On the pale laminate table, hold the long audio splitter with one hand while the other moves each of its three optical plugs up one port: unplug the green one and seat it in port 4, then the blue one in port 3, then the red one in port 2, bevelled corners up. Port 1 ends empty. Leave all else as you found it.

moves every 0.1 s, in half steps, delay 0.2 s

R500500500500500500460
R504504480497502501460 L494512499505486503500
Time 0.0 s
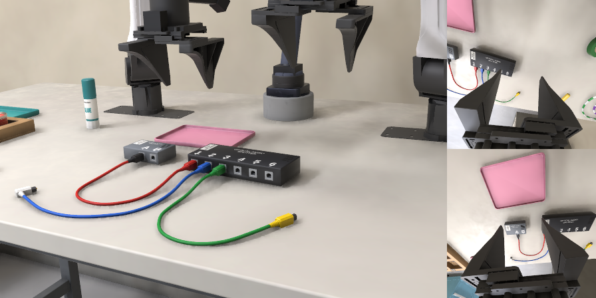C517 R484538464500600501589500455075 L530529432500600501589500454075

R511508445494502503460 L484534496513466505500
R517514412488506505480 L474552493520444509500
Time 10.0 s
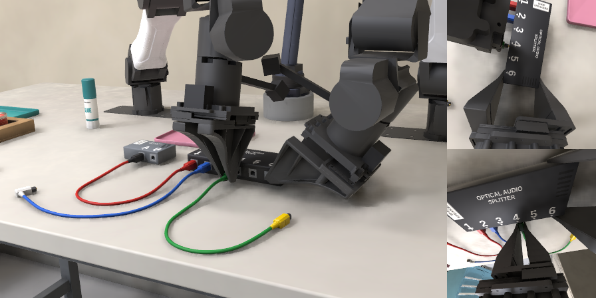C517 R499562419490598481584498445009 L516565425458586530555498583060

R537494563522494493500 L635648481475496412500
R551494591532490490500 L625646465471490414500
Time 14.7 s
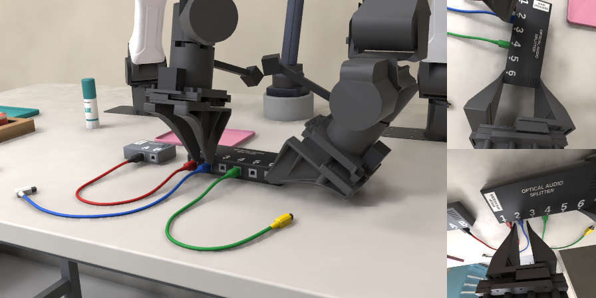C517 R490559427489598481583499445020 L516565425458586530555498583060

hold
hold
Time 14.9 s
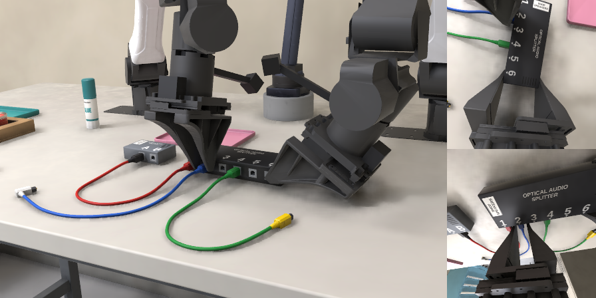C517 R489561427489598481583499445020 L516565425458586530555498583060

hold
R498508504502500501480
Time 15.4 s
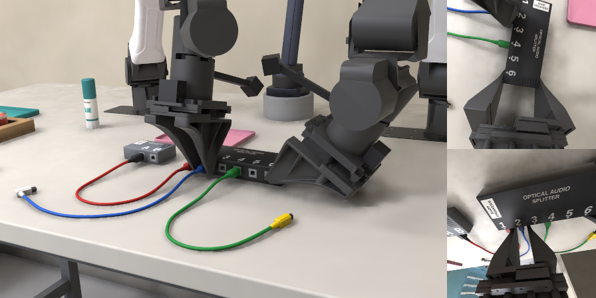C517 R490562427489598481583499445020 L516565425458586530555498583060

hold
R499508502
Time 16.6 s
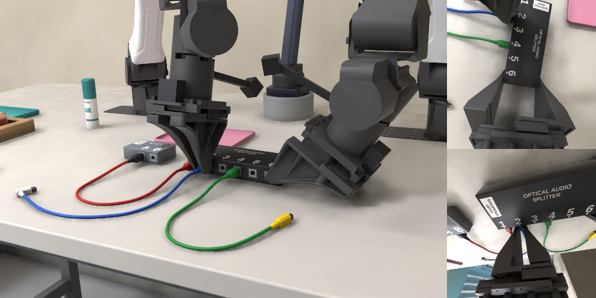C517 R488562425487597479583499444009 L516565426458586531556497583060

R479492459490506506500 L661650525484516406500
R525520513519494499500 L655648507482506406500
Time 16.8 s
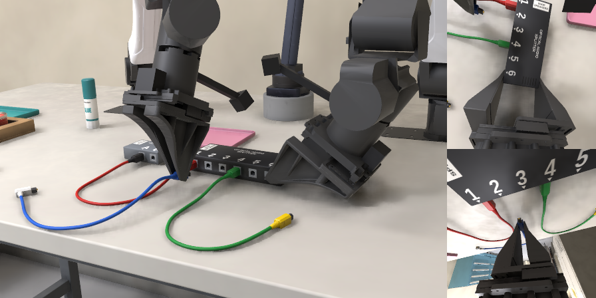C517 R480558411478590461579493439009 L516565426458586530556498583060

R550530538532488490500 L652650504482504406500
R570532551537484486500
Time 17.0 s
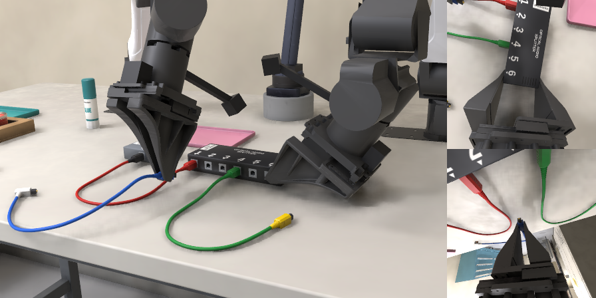C517 R479558409477589460578492438009 L516565425458586530556498583060

R571526554535486485500
R561518546527490487500
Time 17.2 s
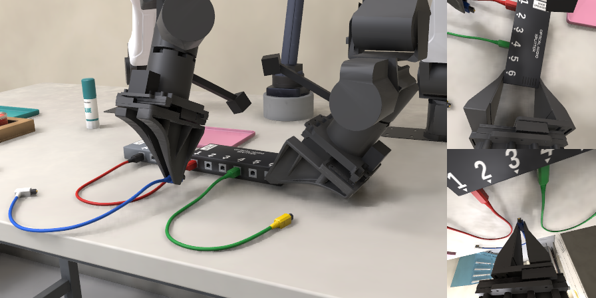C517 R483560412481593468580496440009 L516565425458586530555498584060

R543502534515494492500
R531490523503496495500
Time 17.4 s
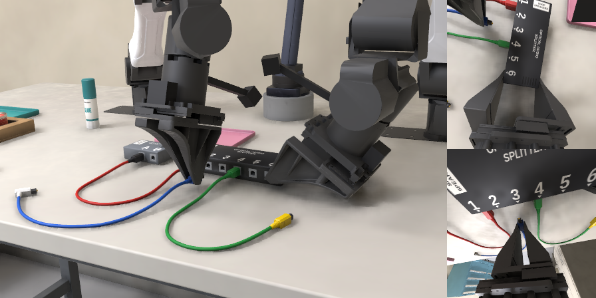C517 R488562417486596477582498443009 L516565425458586530555498584060

R521488511
hold
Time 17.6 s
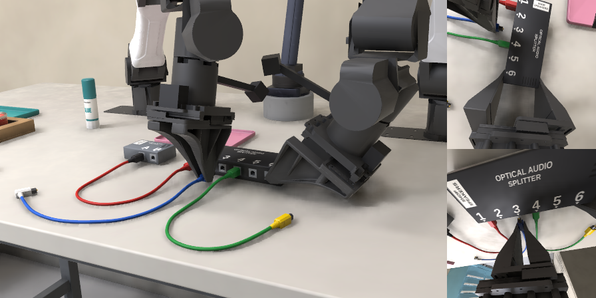C517 R491562420488597481583499445009 L516565425458586530555498584060

hold
hold
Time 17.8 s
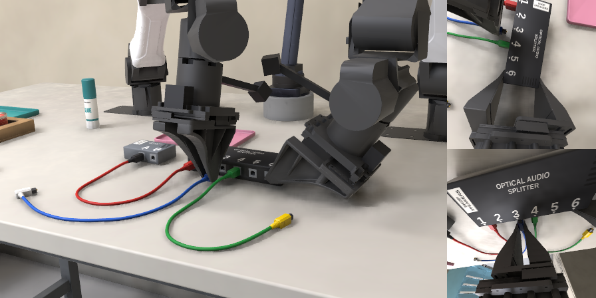C517 R493562420489597481584499445009 L516565425458586530555498584060

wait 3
R508486506
R509486509496502498500
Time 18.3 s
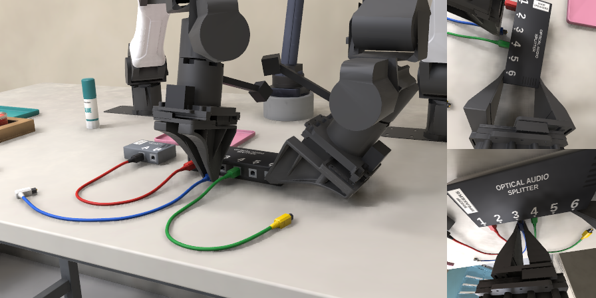C517 R493562421489597481584499445009 L516565425458586530555498584060

R510486510
R511486508
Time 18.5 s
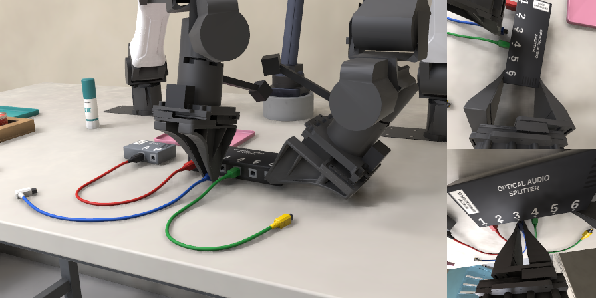C517 R493562421489597481584499445009 L516565425458586530555498583060

R511488506
R507488504
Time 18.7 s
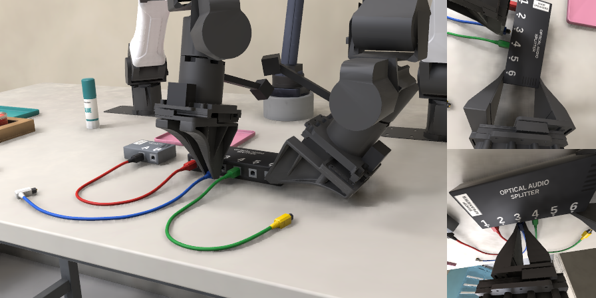C517 R493562422489597481583499445009 L516565425458586530555498584060

hold
hold
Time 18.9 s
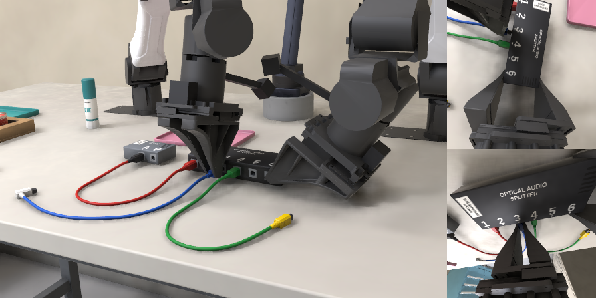C517 R494561422489597480583498444009 L516565425458586530555498583060

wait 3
R520492535512496495500 L644650493478500409500
R533494565523492492500 L635648477475494412500
R547496600536490487500 L625648460471486414500
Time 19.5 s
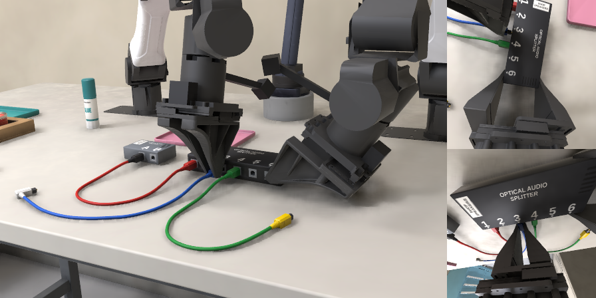C517 R494562422489597480583498444009 L516565425458586530555498583060

R561496632549488485500 L618646445467480417500
R573494666562484481500 L609646427464472419500
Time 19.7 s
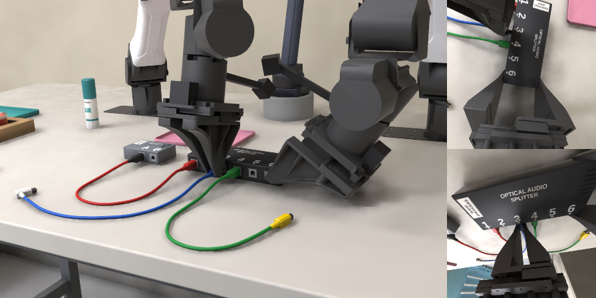C517 R494562423489598481583499445009 L516565425457586529555499584060

R584490699576482477500 L601642409460464422500
R594484731590480475500 L592638390455456426500
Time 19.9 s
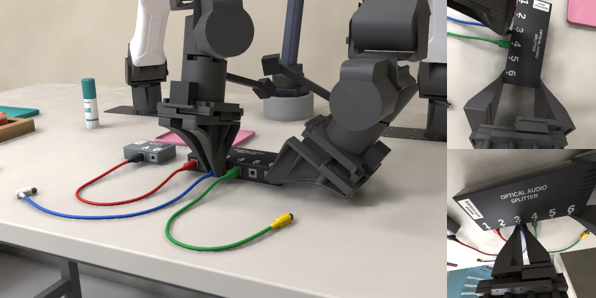C517 R495561424490598482583498444009 L516565424457586529554499584060

R603478758601478472500 L587634374452450429500
R602474760602480475500 L584634372451450431500
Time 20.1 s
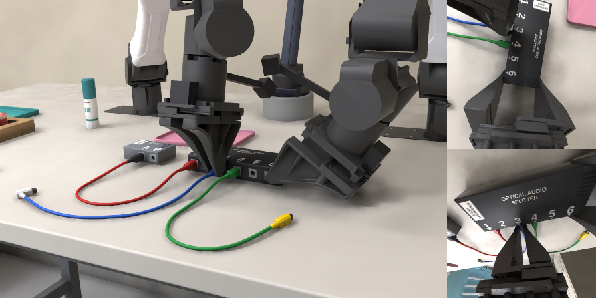C517 R495562425491598482583498444009 L516565424457586528554499584060

R599476757600480474500 L585634375
R589486733593480479500 L590638390455456426500
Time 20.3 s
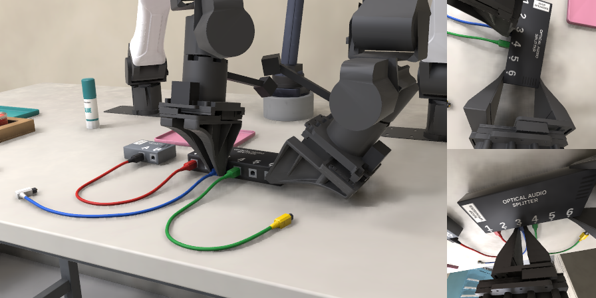C517 R496562426492598483583497445009 L516565424457586528554499584060

R574494705584482483500 L597642407459464424500
R565500675571482486500 L605644422463470421500
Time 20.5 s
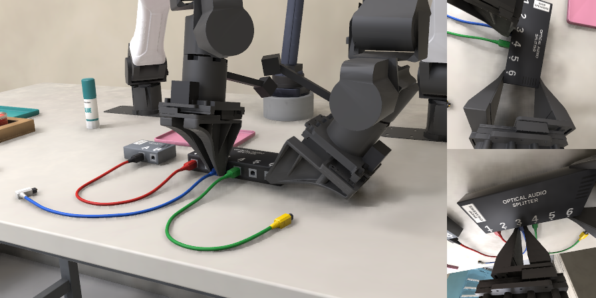C517 R496562426492598482583497445009 L516565424457586528554499584060

R554502646560484489500 L612648439466476419500
R544504617548486491500 L619648455468482415500
R533506588537490495500 L629650471472490412500
R521504559526492498500 L638650487477496411500
R507502529513496500500 L646650503481502408500
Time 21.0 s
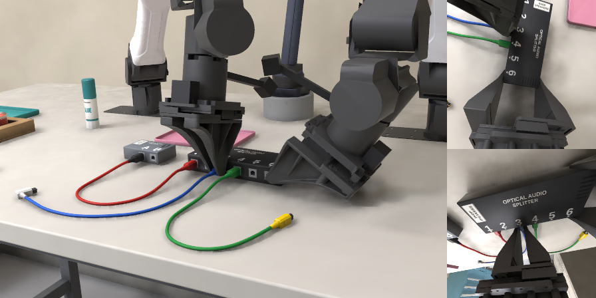C517 R496562425491598481583497444009 L516565424457586529554499584060

R494496499500498504500 L653650518484508406500
R484492475492502507500 L658648527487512405500
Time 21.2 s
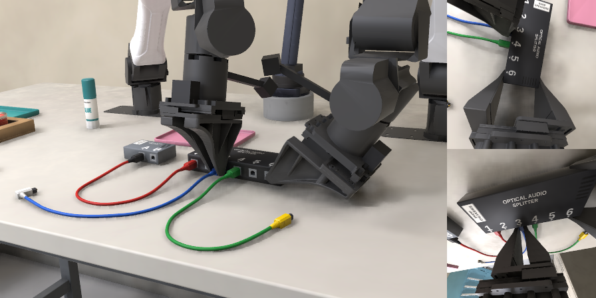C517 R495562425490598481583497444009 L516565425457586529554498584060

R489494487497500505500 L655646519484510406500
R497496501503498504500 L653648511482508406500
R498496504504498502500 L652648508
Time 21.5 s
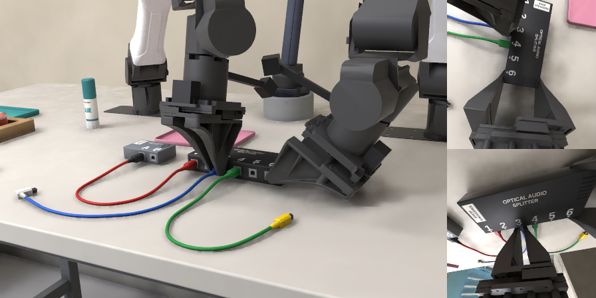C517 R495562424489597480583497444009 L516565426458586530555497584060

L651648510
hold
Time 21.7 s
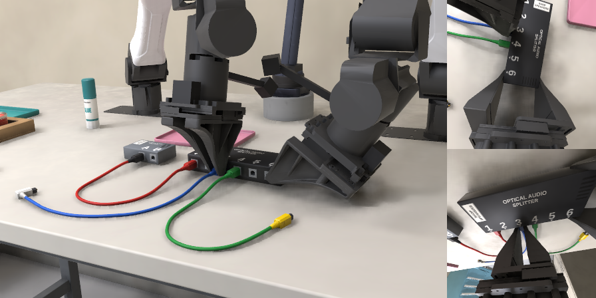C517 R495562424489598481583498444009 L516565425458586530555498584060

hold
R499496502501498503511
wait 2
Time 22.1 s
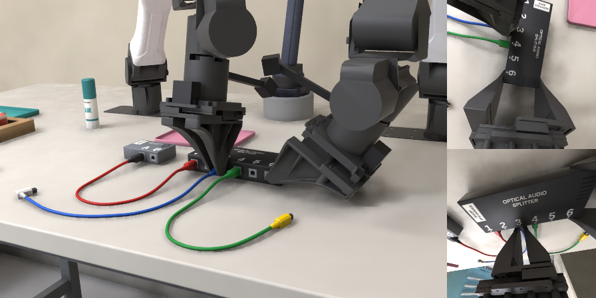C517 R495562424489598481583498444009 L516565425458586530555497584060

hold
R497484501502498501500
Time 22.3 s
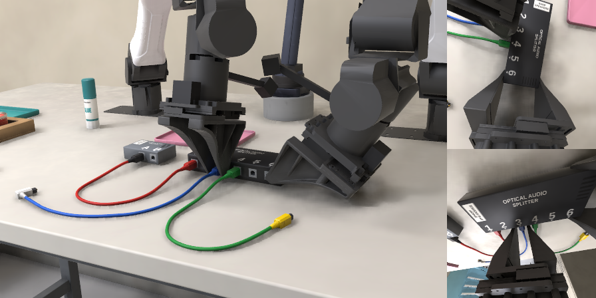C517 R495562424489598481583498444020 L516565425458586530555497584060

R491466500502500501500
R478456507
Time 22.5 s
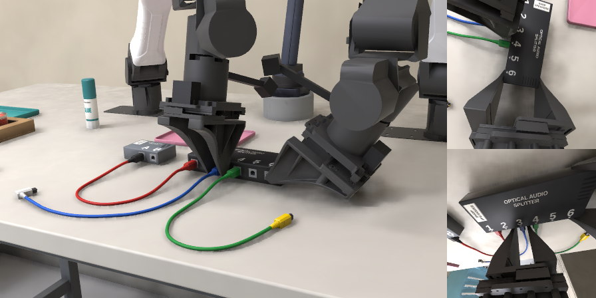C517 R495562424489598481583499444020 L516565425458586530555497584060

R452464522498498499500
R437472530
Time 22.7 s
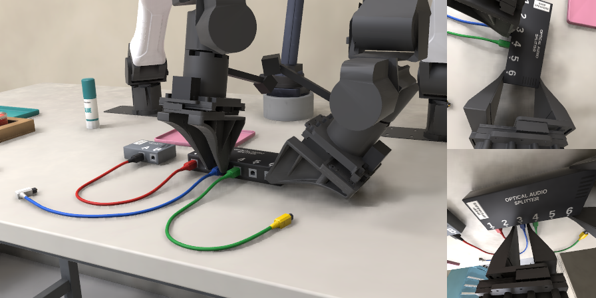C517 R494559424489598482583499444020 L516565425458586530555497584060

R437482532
R456488522
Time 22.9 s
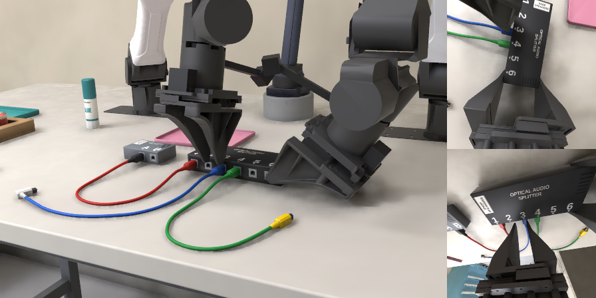C517 R492557426489598482583500444020 L516565425458586530555497584060

hold
hold
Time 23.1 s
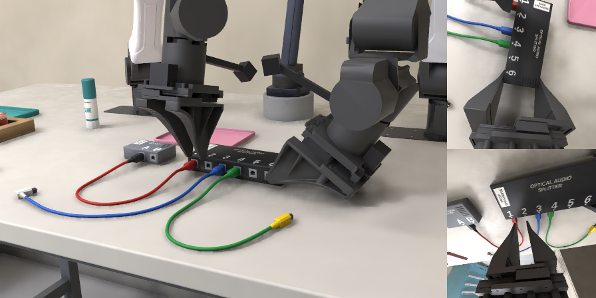C517 R486556429489598482583499444020 L516565425458586530555497584060

hold
hold
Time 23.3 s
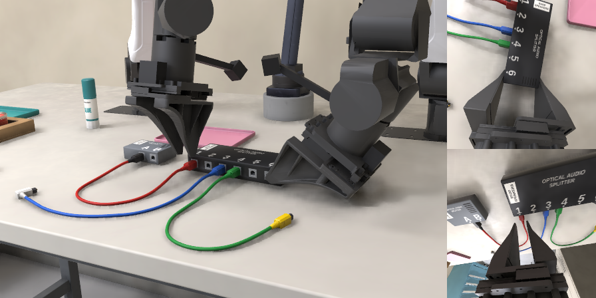C517 R483556430489598482583499444020 L516565425458586530555497584060

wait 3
R504520505500500500500
R510544507502500501500
R506548506
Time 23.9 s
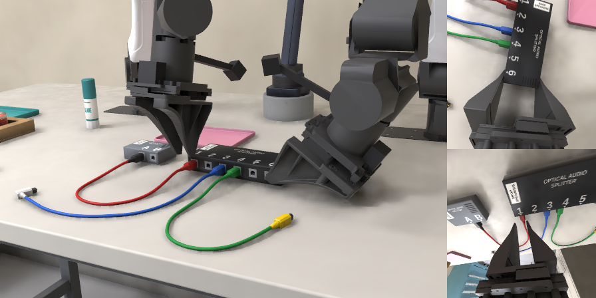C517 R483556430489598482583499444020 L516565425458586530555497584060

R506540501
R505532503
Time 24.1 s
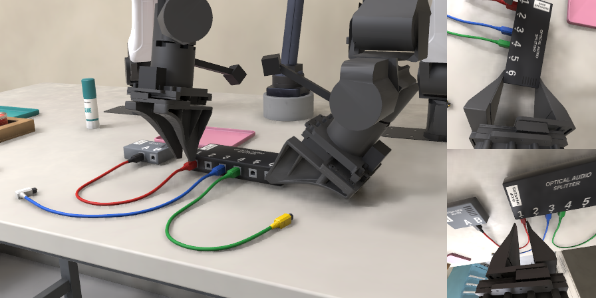C517 R483559431488598482583500444020 L516565425458586530555497584060

hold
hold
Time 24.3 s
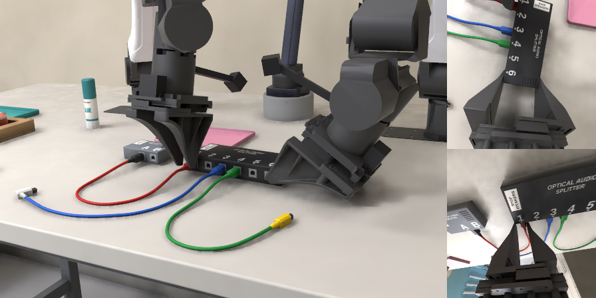C517 R484561430489598481583499444020 L516565425458586530555497584060

hold
R503518506504500502480
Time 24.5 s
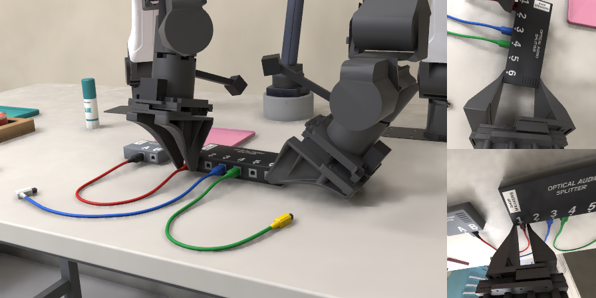C517 R484562430489598481583499444020 L516565425458586530555497584060

hold
hold
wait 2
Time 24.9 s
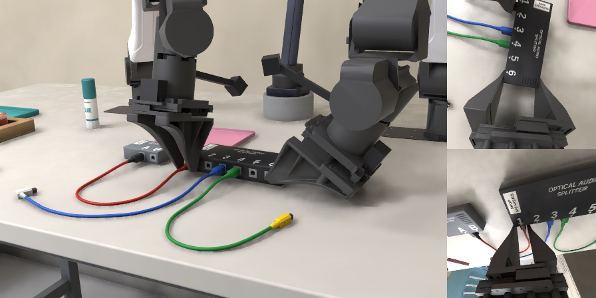C517 R484562431489598481583499444020 L516565425458586530555497584060

hold
hold
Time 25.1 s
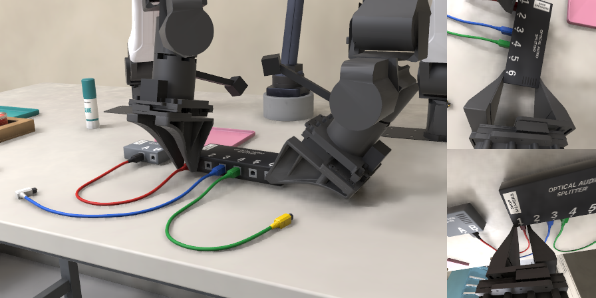C517 R484562431489598481583499444018 L516565425458586530555497584060

hold
hold
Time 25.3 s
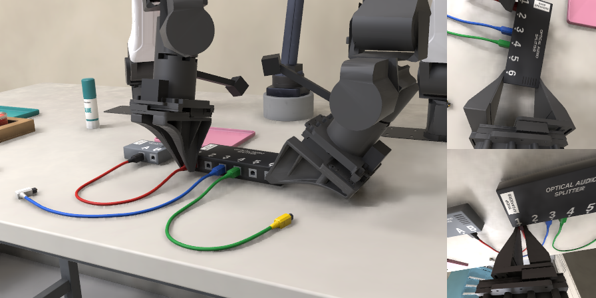C517 R484562430489597480583498444009 L516565426458586530555497583060

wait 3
R488508484494502506500 L654646514482510406500
R476500460485504510500 L655648519484514407500
R468494437476506512500 L658648523484516407500
R457484411466508516500 L659646528484520407500
R440470378452514522500 L663648535486526407500
R424458349439520524500 L666646541486530407500
R423454346438522523500 L666644541
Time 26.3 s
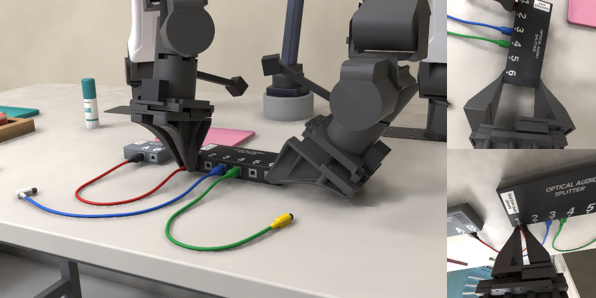C517 R483562429488597480583498444009 L516565426458586531555497583060

L665646538
R491498475495502504500 L658648523484516406500
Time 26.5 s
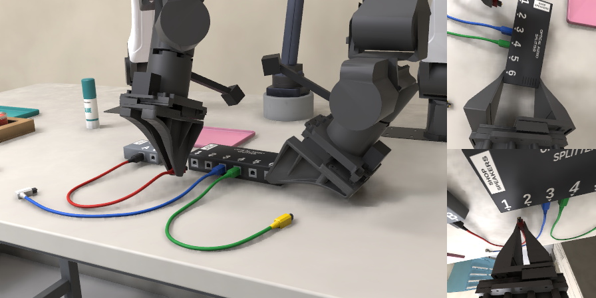C517 R478559418481592465580495440009 L516565426458586530556498583060

R525526520520492497500 L650646507481506408500
R548536541534488491500 L648648506482504406500
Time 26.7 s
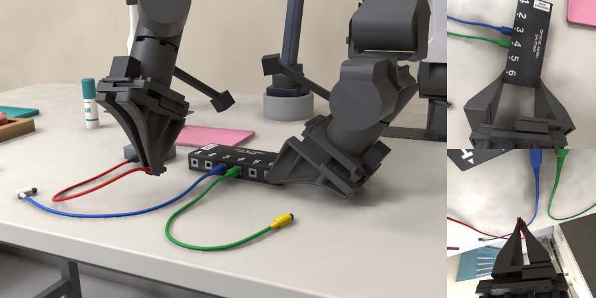C517 R474556411476587457578491438009 L516565426459586531556497583060

R568534552539484487500 L648648506
R569526553535486485500
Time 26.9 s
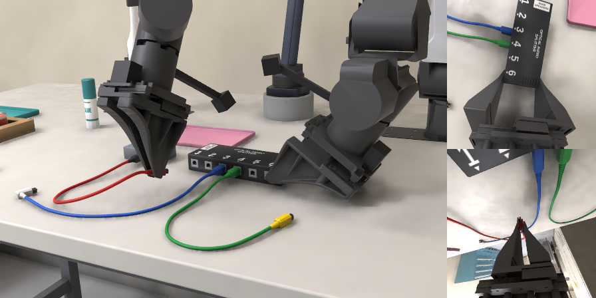C517 R476558413478590463579494439009 L516565425458586530555498583060

R559518547527490487500 L648646506
R542504536515494492500
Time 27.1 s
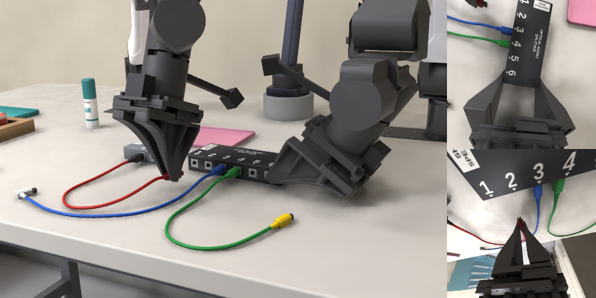C517 R481561417483595472581497442009 L516565426458586530555497583060

R531492523506496494500
R518490512500498496500
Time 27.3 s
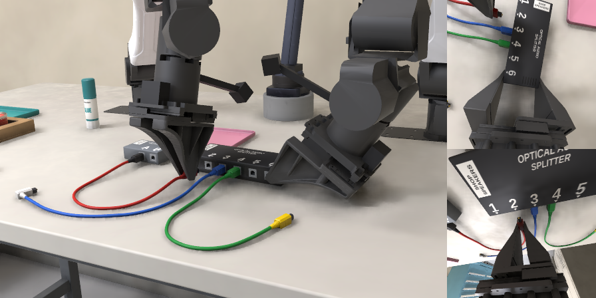C517 R486562422487597479583499444009 L516565425458586530555497583060

R511490508
hold
